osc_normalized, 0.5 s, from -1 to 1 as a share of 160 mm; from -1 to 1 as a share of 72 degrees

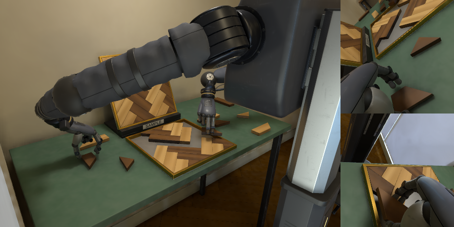R 342 -131 848, 0 0 -100, -64 77 0, 39, tips 15 19 124, 24 73 125, 6 73 125, -10 42 56, -22 42 51. L 537 338 838, 0 0 -100, 8 100 0, 50, tips 15 -14 124, 24 -79 125, 7 -80 125, -10 -40 66, -21 -39 60. Base. Camera -254 657 1339, 67 -63 -39, -68 -73 1

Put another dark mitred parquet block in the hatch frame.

[-0.005, -0.004, -0.037, -0.007, 0.000, 0.008, 0.49, -0.006, 0.001, -0.001, 0.000, 0.000, 0.000, 0.000, 0.000, 0.000, 0.000, 0.000, 0.000, 0.000, 0.000, 0.000, 0.000, 0.000, 0.000, 0.000, 0.000, 0.000, -0.06, 0.000, 0.000, 0.000, 0.000, 0.000, 0.000, 0.000, 0.000, 0.000, 0.000, 0.000, 0.000, 0.000, 0.000, 0.000, 0.000, 0.000, 0.000]
